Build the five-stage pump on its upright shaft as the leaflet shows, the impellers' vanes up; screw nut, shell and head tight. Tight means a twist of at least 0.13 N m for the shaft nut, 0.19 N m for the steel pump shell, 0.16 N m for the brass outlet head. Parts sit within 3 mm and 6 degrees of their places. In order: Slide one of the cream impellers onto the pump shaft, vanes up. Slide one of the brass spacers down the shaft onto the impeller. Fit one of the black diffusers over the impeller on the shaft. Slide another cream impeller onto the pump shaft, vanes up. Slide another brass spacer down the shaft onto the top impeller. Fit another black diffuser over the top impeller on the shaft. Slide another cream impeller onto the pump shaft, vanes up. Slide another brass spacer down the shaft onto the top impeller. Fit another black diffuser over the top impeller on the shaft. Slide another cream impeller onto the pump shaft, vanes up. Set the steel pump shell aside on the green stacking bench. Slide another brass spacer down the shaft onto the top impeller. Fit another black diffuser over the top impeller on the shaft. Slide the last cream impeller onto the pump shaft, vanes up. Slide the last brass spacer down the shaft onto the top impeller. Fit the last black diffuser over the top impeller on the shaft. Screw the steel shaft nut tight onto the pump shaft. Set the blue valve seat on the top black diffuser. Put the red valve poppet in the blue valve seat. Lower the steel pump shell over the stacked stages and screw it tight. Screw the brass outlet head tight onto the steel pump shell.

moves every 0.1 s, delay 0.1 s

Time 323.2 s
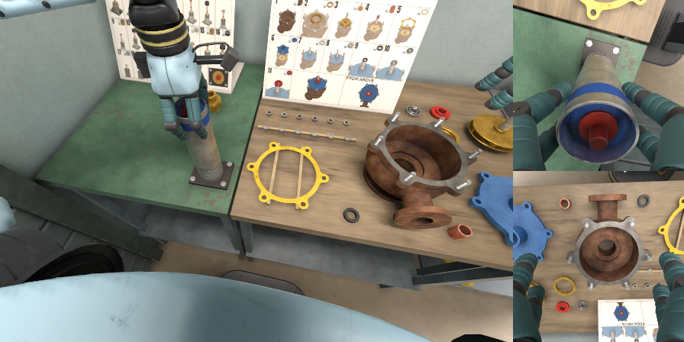C558 R592539302500600500402500521112t519434631i519566631m481566631r481434631e620519240 L471566320500600500505500400044t518529631i519469632m481468631r481530631e400520295

L500500499500567500500m500520495
L500500499500573500500e500507504
L500500499500576500500
L500500499500576500500
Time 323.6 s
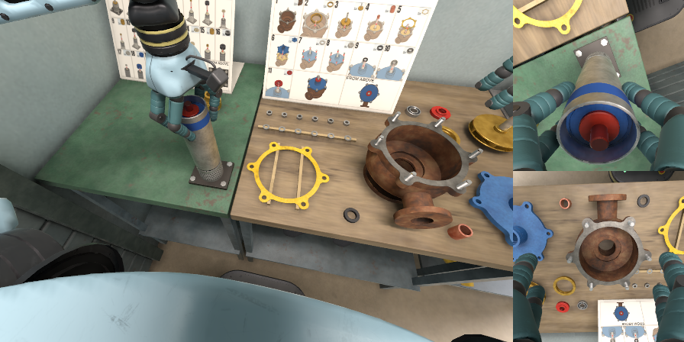C558 R592539302500600500402500521112t519434631i519566631m481566631r481434631e620519240 L471566320500600500435500424042t519529631i519470631m481470631r481530631e400522296

L500499499500577500500e500507504
L500499499500577500500
L500500499500577500500
L500500499500576500500e499507503
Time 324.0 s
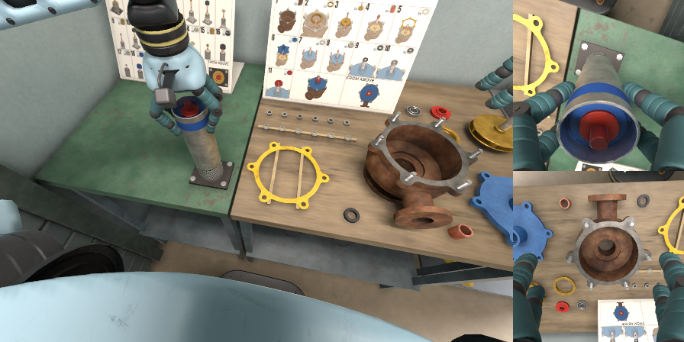C558 R592539302500600500402500521112t519434631i519566631m481566631r481434631e620519240 L471566320500600500400500491042t519529631i519470631m481470631r481530631e400524297

L500499499500576500500
L500499499501577500500
L500499499501577500500e501506503
L500499499500577500500
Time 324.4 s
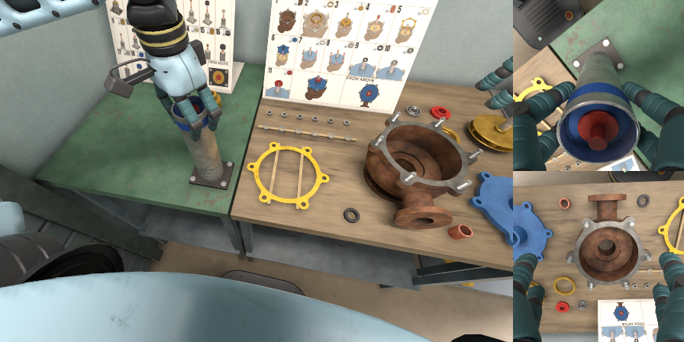C558 R592539302500600500402500521112t519434631i519566631m481566631r481434631e620519240 L471566320500600500439500579042t519529631i519470631m481470631r481530631e400527298

L501500499500577500500
L501499499500577500500e501507504
L501499498501575500500
L501499498501568500500
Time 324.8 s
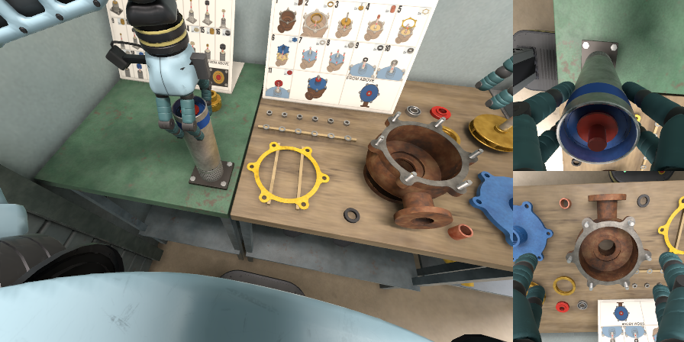C558 R592539302500600500402500521112t519434631i519566631m481566631r481434631e620519240 L471566320500600500512500599042t519529631i519470631m481470631r481530631e400529300

L500499498500559500500e501503502
L500499498500545500500
L500499498500532500500
L500499498501518500500
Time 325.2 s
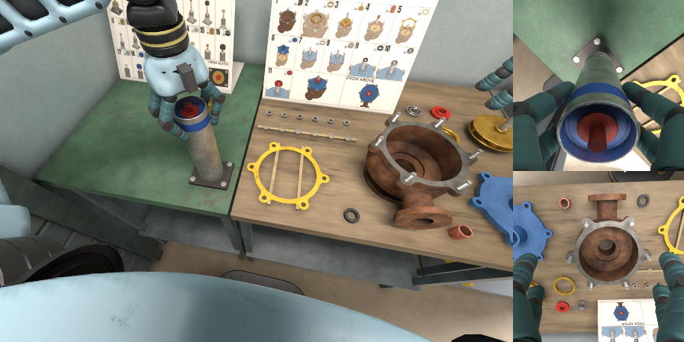C558 R592539302500600500402500521112t519434631i519566631m481566631r481434631e620519240 L471566320500600500581500558042t519529631i519470631m481470631r481530631e400531300

hold
L500499498500503500500
hold
hold
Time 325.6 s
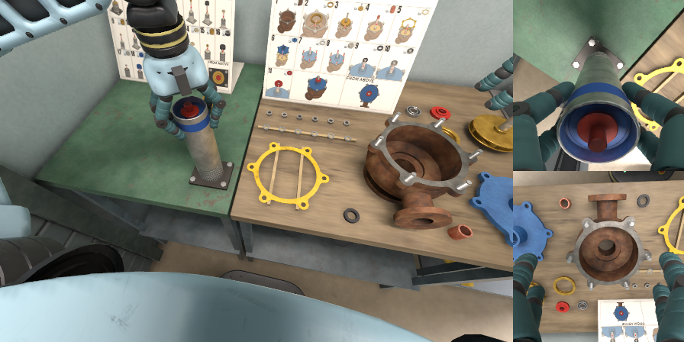C558 R592539302500600500402500521112t519434631i519566631m481566631r481434631e620519240 L471566320500600500590500544042t519529631i519470631m481470631r481530631e400531300

hold
L500499498500498500500t500494499i500510498m500510498r500490498
L500499498500496500500t500499500i500499500m500499500r500499500
L500499498500492500500t500502500i500498500m500498500r500502500
L500499498500486500500t500504500i500496500m500496500r500504500
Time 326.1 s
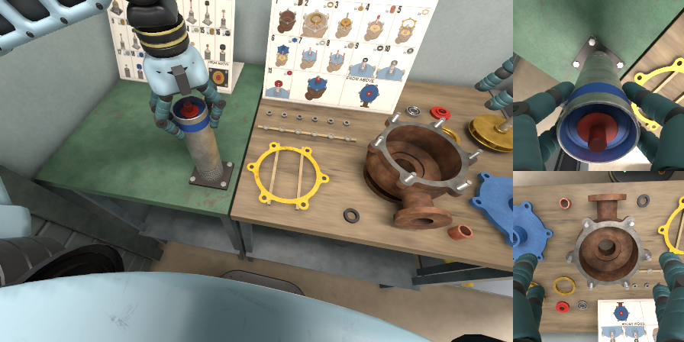C558 R592539302500600500402500521112t519434631i519566631m481566631r481434631e620519240 L471566320500600500589500545044t519530631i519470631m481469631r481531631e400531300

L500499498500473500500t500507500i500494500m500494500r500506500
L500500498500459500500t500507500i500494500r500507500
L500500499500446500500t500504500i500496500m500497500r500504500e499493497
L499500499500438500500i500499500r500501500
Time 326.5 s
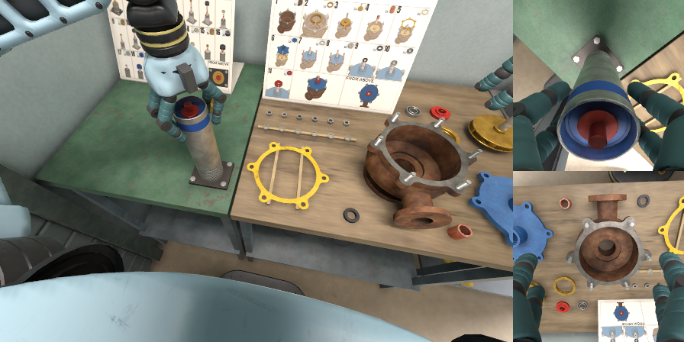C558 R592539302500600500402500521112t519434631i519566631m481566631r481434631e620519240 L471566320500600500579500562053t519535631i519465631m481465631r481535631e400531300

L499499499500433500500
L499499499500431500500
L500499499500431500500e500494498
L500500500500431500500
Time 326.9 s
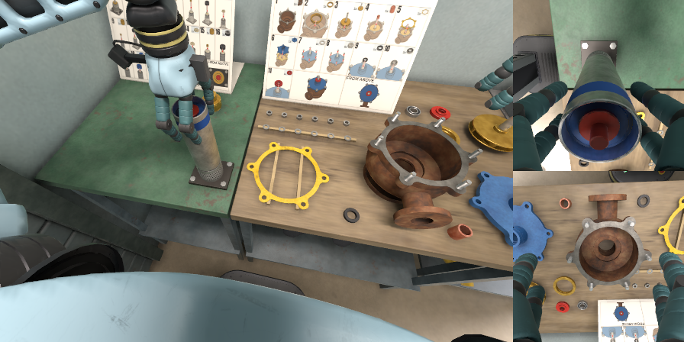C558 R592539302500600500402500521112t519434631i519566631m481566631r481434631e620519240 L471566320500600500509500600058t519538631i519463631m481463631r481537631e400529299

L500500499500431500500
L499499499500430500500e500492497
L499500499499430500500
L499499499500430500500
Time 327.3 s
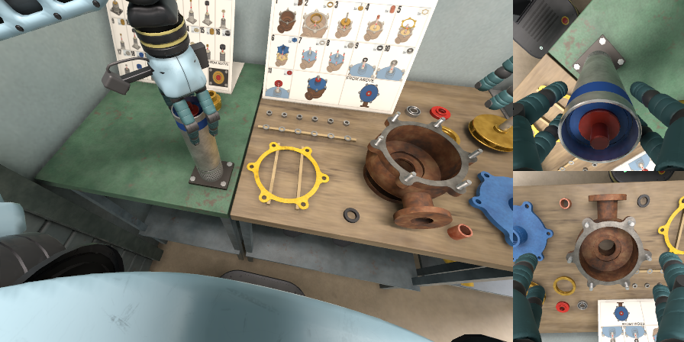C558 R592539302500600500402500521112t519434631i519566631m481566631r481434631e620519240 L471566320500600501435500576058t519538631i519463631m481463631r481537631e400527299

L500500499500431499500e500494497
L500499499500431499500
L500499499500431499500e500492496
L499499499500430500500
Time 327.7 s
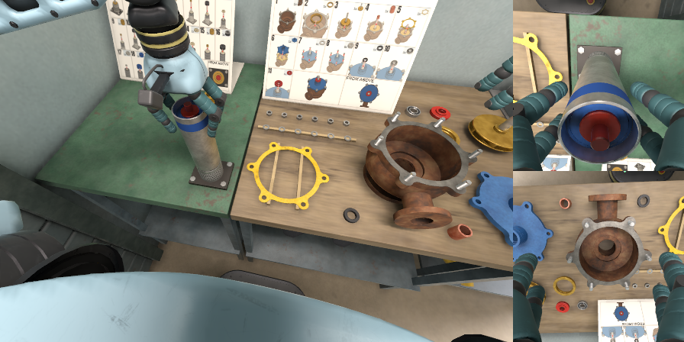C558 R592539302500600500402500521112t519434631i519566631m481566631r481434631e620519240 L471566320500600501400500505058t519538631i519463631m481463631r481537631e399525297

L499500499500430500500
L499500499500430500500e501492497
L499500499500431499500
L500499499500432499500
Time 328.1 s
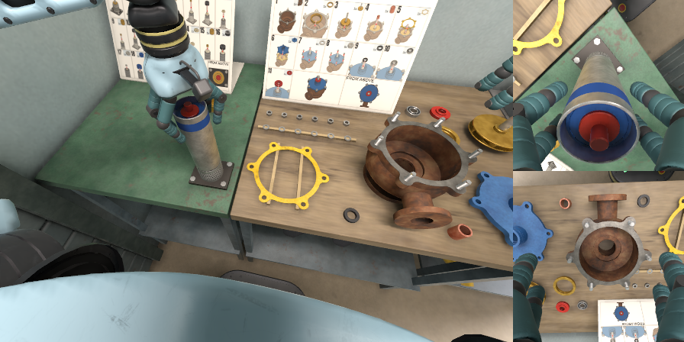C558 R592539302500600500402500521112t519434631i519566631m481566631r481434631e620519240 L471566320500600500428500431058t519538631i519463631m481463631r481537631e399522296

L500499499500437499500e501493496
L500499499500444500500
L499500499500456500500
L499500499500468500500
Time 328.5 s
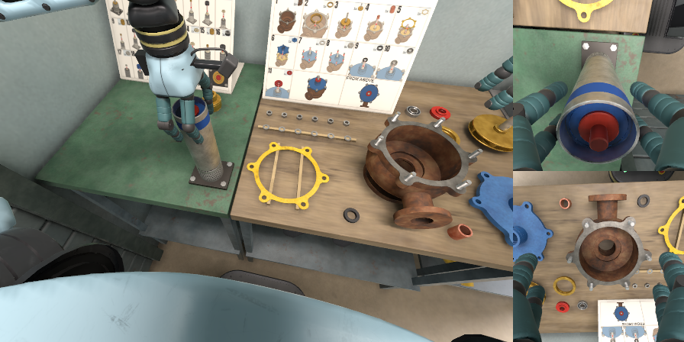C558 R592539302500600500402500521112t519434631i519566631m481566631r481434631e620519240 L471566320500600500486500401058t519538631i519463631m481463631r481537631e400520295

L499500499500481500500
hold
hold
hold
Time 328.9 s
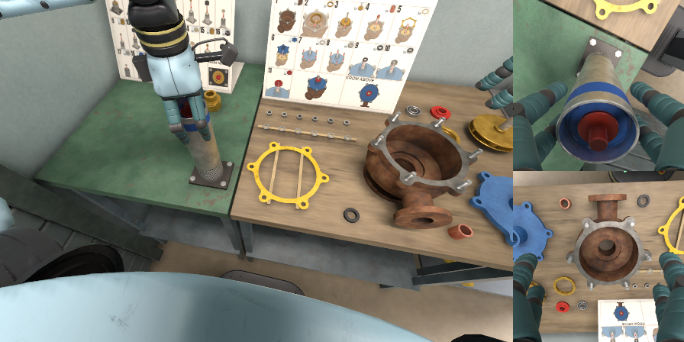C558 R592539302500600500402500521112t519434631i519566631m481566631r481434631e620519240 L471566320500600500522500402058t519538631i519463631m481463631r481537631e400519295

hold
L500499499500502500500t500494500i500506500m500506500r500494500
L500499499500503500500t500488500i500512500m500512500r500488500
L500499499500504500500t500488500i500512500m500512500r500488500
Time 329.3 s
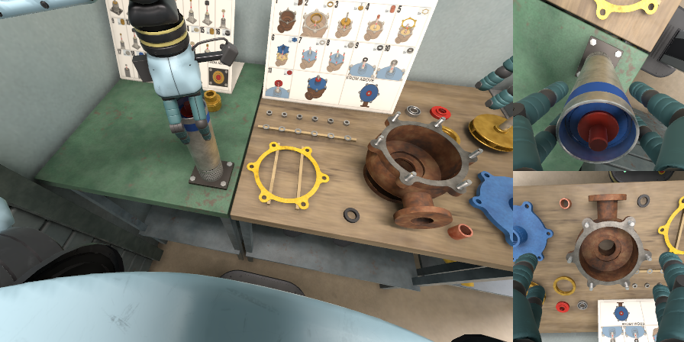C558 R592539302500600500402500521112t519434631i519566631m481566631r481434631e620519240 L471566320500600500522500402054t519535631i519465631m481465631r481535631e400519295

L499500499500505500500t500488500i500512500m500508500r500488500
L499500499500508500500t499498499i500505499m500505499r500495499
L499500499500514500500t499493498i500513497m500513497r500488497
L499500500500526500500t499489496i500521493m500522494r500481494e500501501
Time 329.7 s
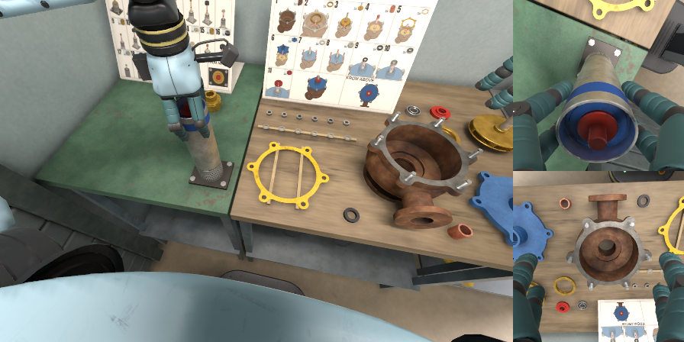C558 R592539302500600500402500521112t519434631i519566631m481566631r481434631e619519240 L471566320500600500515500401045t519529631i519468632m481468632r481530632e400519295

L499500499500540500500t500487497i500522494m500522494r500479494
L499500499500553500500t500487497
L500500499500562500500e500506504
L500500499500567500500
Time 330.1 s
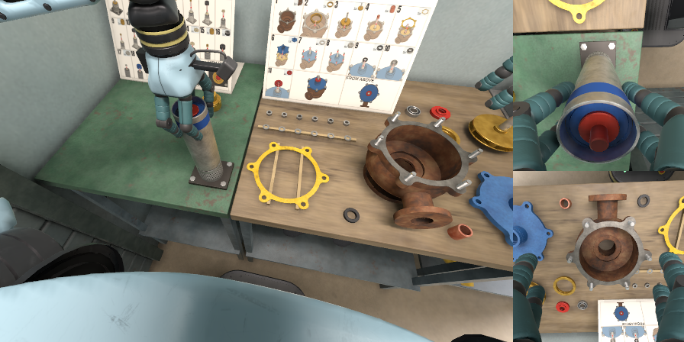C558 R592539302500600500402500521112t519434631i519566631m481566631r481434631e620519240 L471566320500600500477500403043t519529631i519470631m481470631r481530631e399520295

L500500499500568499500
L500500499500569499500e500506503
L500500499500569500500
L500499499501569500500
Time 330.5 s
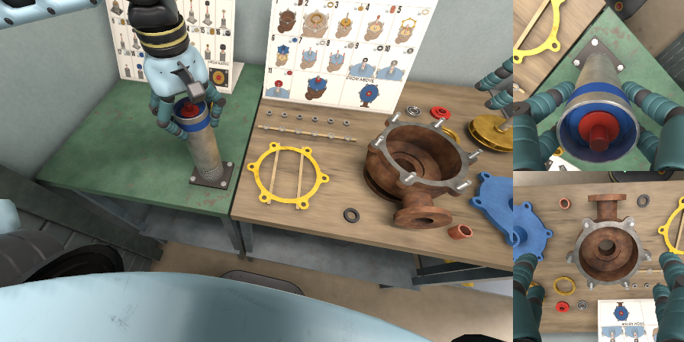C558 R592539302500600500402500521112t519434631i519566631m481566631r481434631e620519240 L471566320501600500410500456043t519529631i519470631m481470631r481530631e399523297

L500499499501568500500
L500500499500568500500e501505503
L500500499500569500500
L501499499500569500500
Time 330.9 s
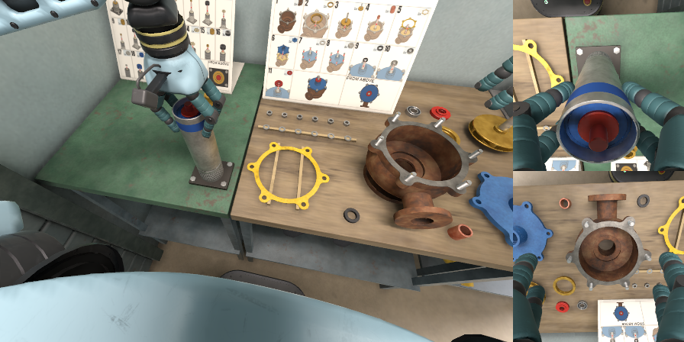C558 R592539302500600500402500521112t519434631i519566631m481566631r481434631e620519240 L471566320500600500406500533043t519529631i519470631m481470631r481530631e400525298

L501499499500569500500
L501499499500569500500e501504503
L501500499500569500500
L501500499501569500500
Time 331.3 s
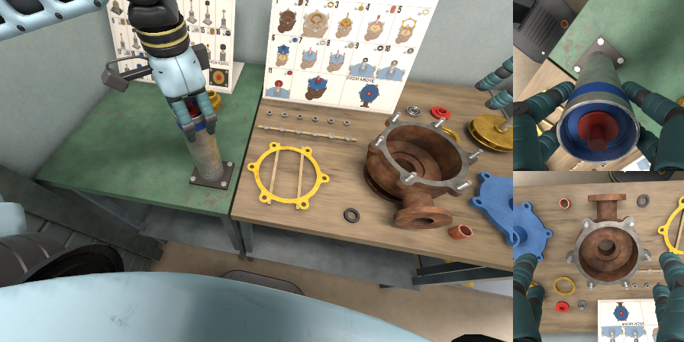C558 R592539302500600500402500521112t519434631i519566631m481566631r481434631e620519240 L471566320500600500458500591043t519529631i519470631m481470631r481530631e400527299

L501499498501569500500
L501499498500568500500e501506503
L501499498500567500500
L501499498500563500500
